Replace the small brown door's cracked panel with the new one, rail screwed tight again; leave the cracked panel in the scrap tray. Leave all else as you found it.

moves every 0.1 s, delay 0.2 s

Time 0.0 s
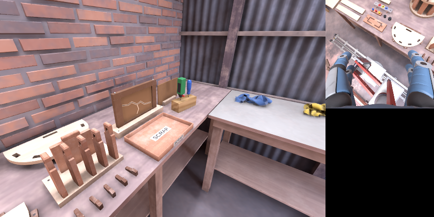C527 R450512218448585489499513599126t518426647i518574647m482574647r482426647e574479204 E537527

hold
B501500501
B505500505
B510500511
B515500517
B520500522
B525500527
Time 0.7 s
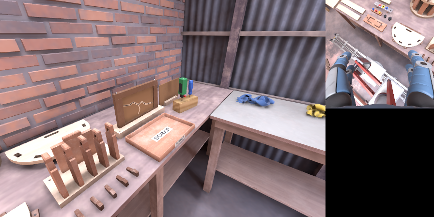C527 R450512218448585489500513599126t518426647i518574647m482574647r482426647e574479204 E537527

B530499532
B535498537
B541497541
B545495546
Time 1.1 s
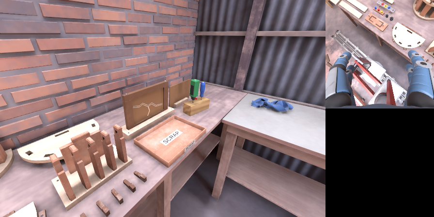C527 R450512218448585489500513599126t518426647i518574647m482574647r482426647e574479204 E537527

B550492550
B554490554
B558488557
B560485560
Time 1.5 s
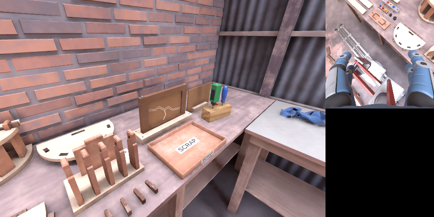C527 R450512218448585489500513599126t518426647i518574647m482574647r482426647e574479204 E537527

B563480562
B565476564
B567473566
B567469568
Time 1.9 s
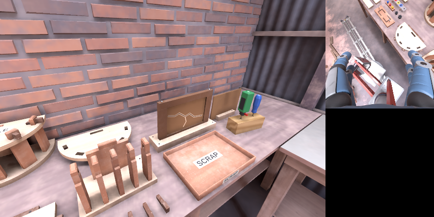C527 R450512218448585489500513599126t518426647i518574647m482574647r482426647e574479204 E537527

B567465568
B565461568
B563458569
B560456568
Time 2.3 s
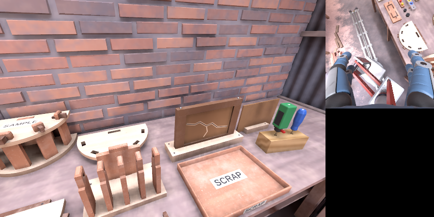C527 R450512218448585489500513599126t518426647i518574647m482574647r482426647e574479204 E537527

B556454567
B552452565
B548451564
B544451562
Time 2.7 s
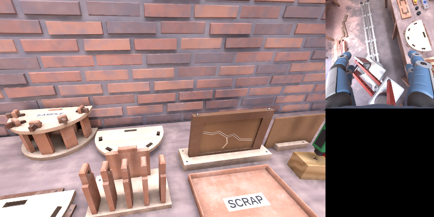C527 R450512218448585489500513599126t518426647i518574647m482574647r482426647e574479204 E537527

B539453559
B534454556
B530456552
B526459548
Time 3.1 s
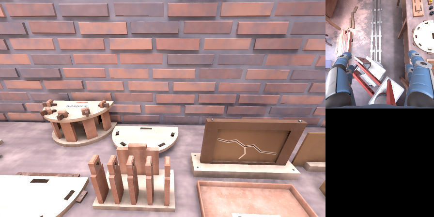C527 R450512218448585489500513599126t518426647i518574647m482574647r482426647e574479204 E537527

B521463544
B518466540
B515470536
B511474531
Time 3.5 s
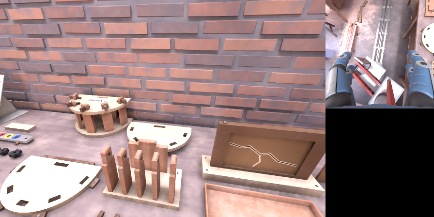C527 R450512218448585489500513599126t518426647i518574647m482574647r482426647e574479204 E537527

B509479525
B507483520
B504487514
B502494509
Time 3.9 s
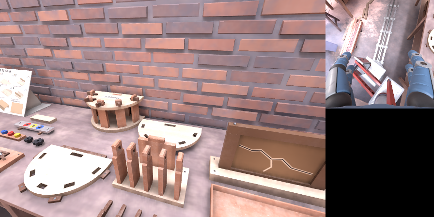C527 R450512218448585489500513599126t518426647i518574647m482574647r482426647e574479204 E537527

hold
hold
hold
hold
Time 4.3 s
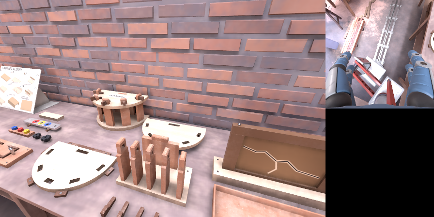C527 R450512218448585489500513599126t518426647i518574647m482574647r482426647e574479204 E537527

hold
R500498500
R500493500e499493499
R499486499e499485497
R499479499e498480495
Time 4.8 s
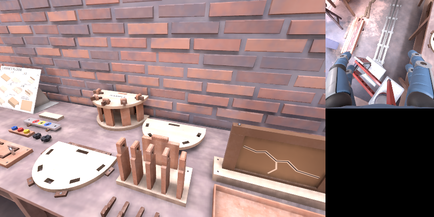C527 R450511218448585489499513599126t518426647i518574647m482574647r482426647e574479204 E537527

R500474499e497479495
R500474499e497479494
R499478499e498479493
R500479500e497479493
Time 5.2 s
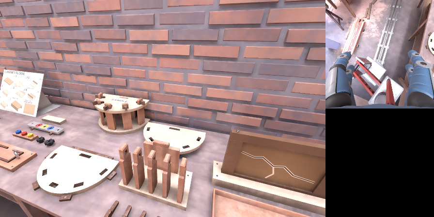C527 R451510219448585489499513599126t518426647i518574647m482574647r482426647e574480204 E537527

R500480500e498480492
R500479500e497480492
R500481500e497480491
R500480500e497480490
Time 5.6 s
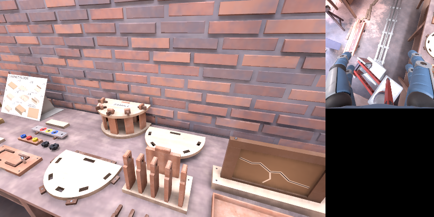C527 R452510221448585489499513599126t518426647i518574647m482574647r482426647e575480203 E537527

R500480500e497480490
R500482500e497480489
R501488501e498483489
R501495502
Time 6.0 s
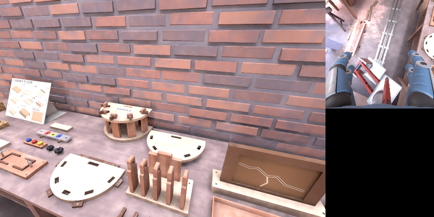C527 R454510223448585489499513599126t518426647i518574647m482574647r482426647e575480201 E537527

hold
hold
R500499499
hold
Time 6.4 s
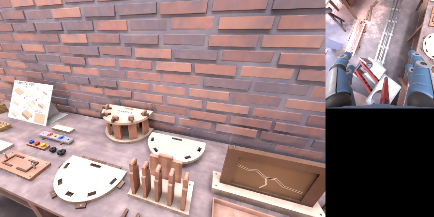C527 R455512225448585489499513599126t518426647i518574647m482574647r482426647e576480200 E537527

E496501
E478506
E447515
E412526
E383534
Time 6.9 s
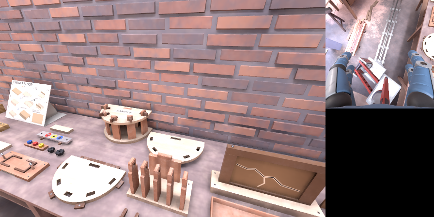C527 R455511224448585488497513599126t518426647i518574647m482574647r482426647e576480201 E536527

E369538
E371537
E390532
E422522
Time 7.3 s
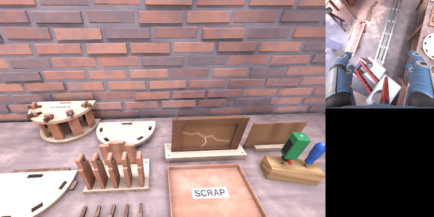C534 R460508207458585467457513589126t518426647i518574647m482574647r482426647e579477236 E512535

hold
hold
hold
hold
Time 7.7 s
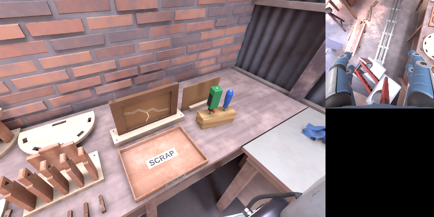C541 R470506194473585454426513566126t518426647i518574647m482574647r482426647e569474267 E489541

hold
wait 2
R491504507502502500500t500503500i500497500m500497500r500503500
R482508515504503501500t500507500i500493500m500493500r500507500
R473512523506505502500t500510500i500491500m500491500r500510500
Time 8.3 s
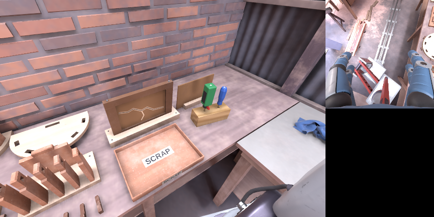C541 R471505194474585453425513564126t518426647i518574647m482574647r482426647e568474268 E488541

R469514530507506502500t500510500i500490500m500490500r500510500
R466517535507507501500t500509500i500490500m500490500r500510500
R467517538508507501500t500507500i500489500m500489500r500510500
R469517540509507501500t500505500i500489500m500489500r500511500
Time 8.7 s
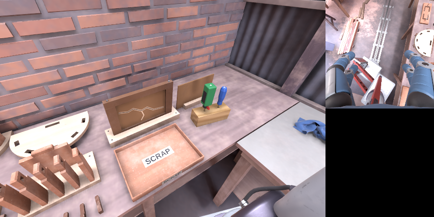C541 R460510203470587461429506570111t518437647i518564647m482564647r482437647e566473264 E488541

R471517543509507500500t500505500i500489500m500489500r500511500
R474517545508507500500t500506500i500489500m500489500r500511500
R477517545508506500500t500507500i500496500m500496500r500504500
R480517547509506499500t500508500i500496500m500496500r500504500
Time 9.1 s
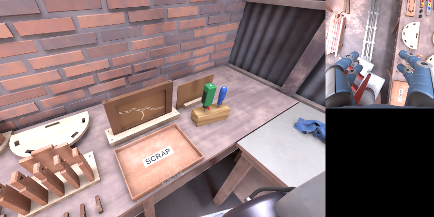C541 R447518221467591475436498577090t518445647i518551647m482551647r482449647e560471258 E488541

R482517548508506498500t500505500i500500499m500500499r500500499
R485517549508506498500t500504500i500488499m500488499r500512499
R488517550508506498500t500498500i500499500m500499500r500501500
R491517550508505497500t500501499
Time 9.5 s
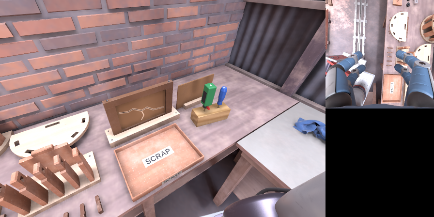C541 R438525241467593488443490581075t518453647i518545647m482545647r482455647e554470254 E488541

R493516551508505497500t500503500i500499500m500499500r500501500
R496516551507505496500i500502500m500502500r500498500
R499517551507505496500t500502500i500501500m500501500r500499500
R502517551507505496500
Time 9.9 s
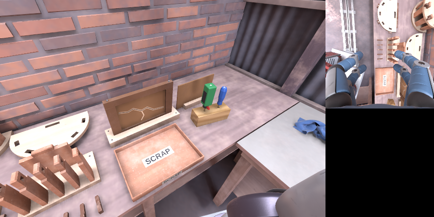C541 R433532263470595500448484584071t518455646i518542647m482542647r482458647e548469253 E488541

R504516551506505496500
R507516551506504495500
R510517551506504494500
R513517550505504494500
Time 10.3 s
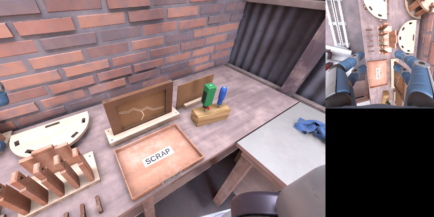C541 R434540285476597510453479586070t518457647i518542647m482542647r482458647e541469254 E488541

R515516549505504494500
R517515548505504494500
R519516547505504494500
R522516547504504494500
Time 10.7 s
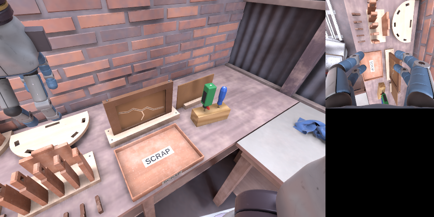C541 R439547307485597518456477587070t518457647i518543647m482543647r482457647e535470257 E488541

R525516545503504494500
R527516544503503494500
R529516543503503493500
R531516542502503493500
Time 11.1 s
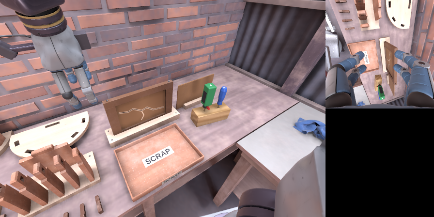C541 R449554327494597523459477588070t518457647i518543647m482543647r482457647e530470261 E488541

R533516540502503493500
R536515537501503493500
R537516536501503493500
R539516535501503493500
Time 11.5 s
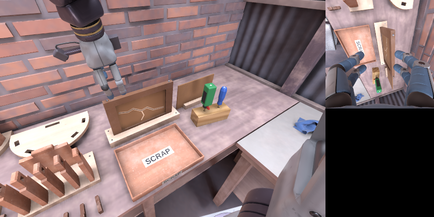C541 R462561345505596526460478589070t518457647i518543647m482543647r482457647e527471268 E488541

R540516533500503493500
R542516530500503493500
R543516529499502493500
R545515526499502493500
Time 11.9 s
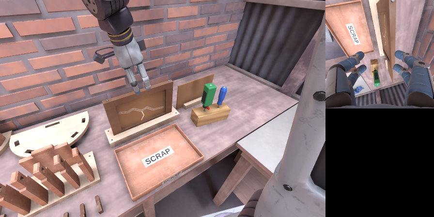C541 R479567360515596526462482591070t518457647i518543647m482543647r482457647e525473275 E488541

R546516525499503493500
R547515522498502493500
R547516520498502494500
R549515517498502494500
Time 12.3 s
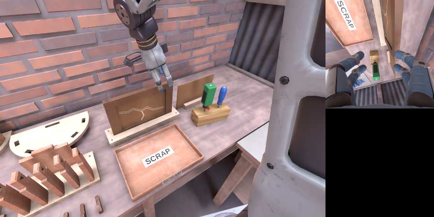C541 R498574372525594523464487592070t518457647i518543647m482543647r482457647e526474282 E488541

R549516515497502494500
R548515513497502494500
R544513511497502495500
R535510507497502496500
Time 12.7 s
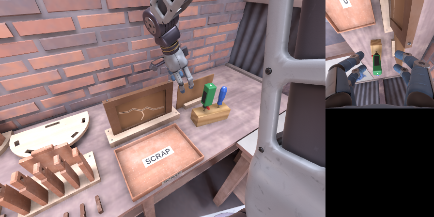C541 R519581380533592518466494594070t518457647i518543647m482543647r482457647e528476290 E488541

R525508504498501497500
R513504502
hold
hold
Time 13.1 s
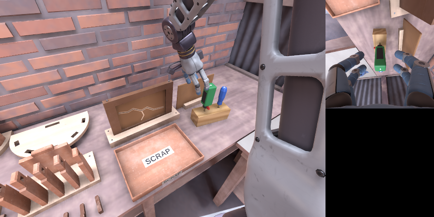C541 R535586383539591514468500595070t518457647i518543647m482543647r482457647e531478295 E488541

hold
hold
R502512501
R505526502
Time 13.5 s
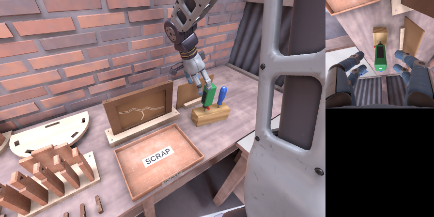C541 R536586383539591514468500595070t518457647i518543647m482543647r482457647e531478296 E488541

R508539503
R510545503
R511548504
R512545504
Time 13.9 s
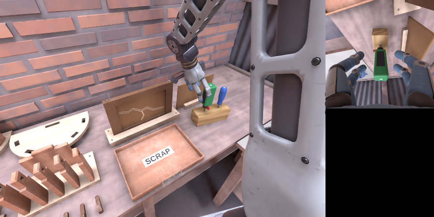C541 R539598384540591514468500595070t518457647i518543647m482543647r482457647e531481301 E488541

R513538504
R513531505
R510522507
R506515509500499500500
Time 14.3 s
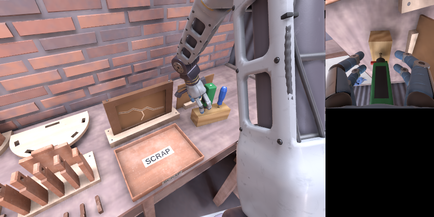C541 R544616386540591513468500595070t518457647i518543647m482543647r482457647e531488313 E488541

R502507510
R499502510
R497499510
R496500510
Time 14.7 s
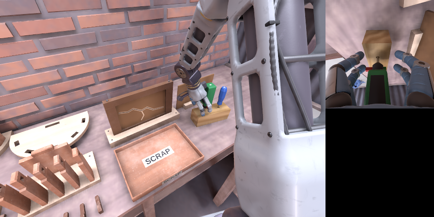C541 R546621389539591514467500594070t518457647i518543647m482543647r482456647e532492319 E488541

R497500507r500506500
R499500501
R502497494
R504492489r500506500
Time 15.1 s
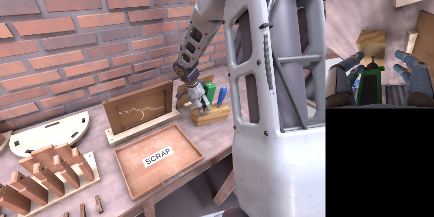C541 R545621392540591514467500594070t518457647i518543647m482543647r482453647e531493320 E488541

R505480489499496501500
R506470494497491502500r500501500
R510468497496482504500r500499500
R512475500495474505500t500502500i500498500m500498500r500502500
